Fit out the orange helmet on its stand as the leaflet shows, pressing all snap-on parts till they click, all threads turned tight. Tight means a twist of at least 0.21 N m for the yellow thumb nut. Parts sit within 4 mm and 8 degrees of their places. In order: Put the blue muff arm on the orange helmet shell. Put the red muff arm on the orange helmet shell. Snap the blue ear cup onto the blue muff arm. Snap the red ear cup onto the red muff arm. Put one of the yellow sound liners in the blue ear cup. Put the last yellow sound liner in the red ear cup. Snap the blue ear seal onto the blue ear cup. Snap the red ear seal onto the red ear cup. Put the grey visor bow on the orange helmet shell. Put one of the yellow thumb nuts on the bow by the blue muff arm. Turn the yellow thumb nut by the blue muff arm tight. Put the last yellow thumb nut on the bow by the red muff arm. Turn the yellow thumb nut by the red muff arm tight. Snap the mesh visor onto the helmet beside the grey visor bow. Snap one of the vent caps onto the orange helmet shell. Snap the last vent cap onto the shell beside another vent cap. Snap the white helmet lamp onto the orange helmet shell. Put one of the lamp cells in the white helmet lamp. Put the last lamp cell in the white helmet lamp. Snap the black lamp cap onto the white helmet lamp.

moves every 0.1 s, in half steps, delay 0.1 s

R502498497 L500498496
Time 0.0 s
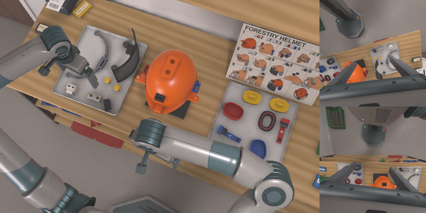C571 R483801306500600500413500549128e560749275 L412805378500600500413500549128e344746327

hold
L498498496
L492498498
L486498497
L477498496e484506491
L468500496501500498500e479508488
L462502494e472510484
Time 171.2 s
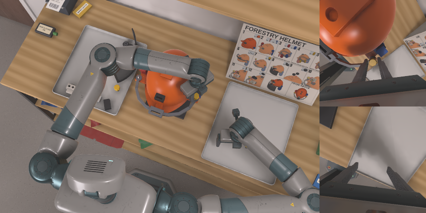C571 R557898336500600500600500494111e608827268 L518867380500600500566500575036e433804393

L497498498500340500500
L497498498500342500500e505484496
L497498498500342500500
L498498499500342500500
L498496499500342500500
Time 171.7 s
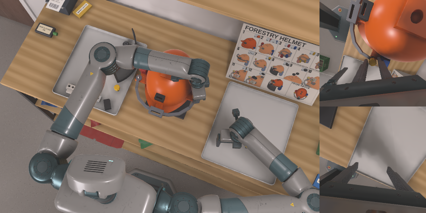C571 R557898336500600500600500494111e608827268 L518867380500600500466500594036e433801393

L497498498500342500500e505486496
L497498498500342500500
L497498498500342500500
L497496498500342500500e500480496
L497498498500340500500
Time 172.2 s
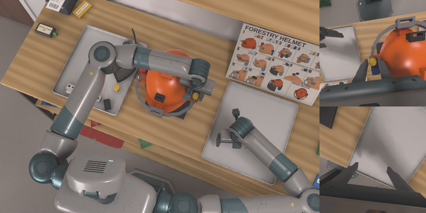C571 R557898336500600500600500494111e608827268 L518867380500600500401500516036e434798392

L498498499500340500500
L498498499501362498500
L498498499501408498500
L497498498501452498500
hold
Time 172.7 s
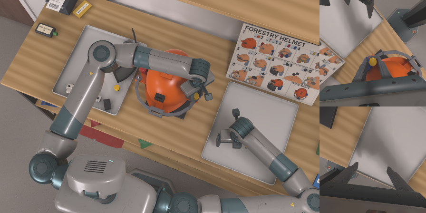C571 R557898336500600500600500494111e608827268 L518867380500600500420500440036e433795392

hold
hold
hold
L498498499500500500485
hold
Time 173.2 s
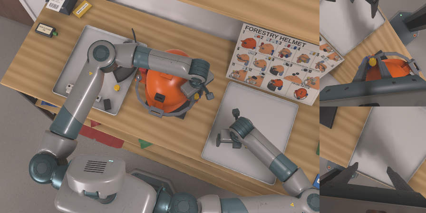C571 R557898336500600500600500494111e608827268 L518867380500600500422500438026e433795392

hold
hold
L497498498500522500500
L497498498500566500490e504508500
L497498498500610500500
L497498498500638500500
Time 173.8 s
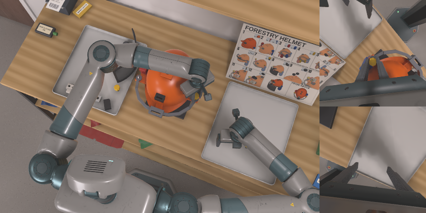C571 R557898336500600500600500494111e608827268 L518867380500600500408500460026e433796392

L497498498500652500500e506520501
L497498498500656500500
L497498498500658500500
L497498498500658500500e504516500
L498498499500658500500
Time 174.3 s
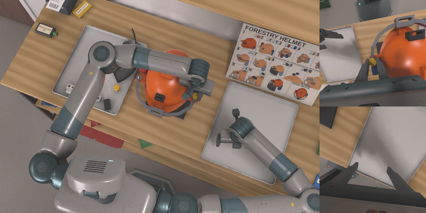C571 R557898336500600500600500494111e608827268 L518867380500600500419500558026e433800393

L498498499500658500500
L498498499500660500500
L497498498500660500500e507516499
L497498498500660500500
L497498498500658500500
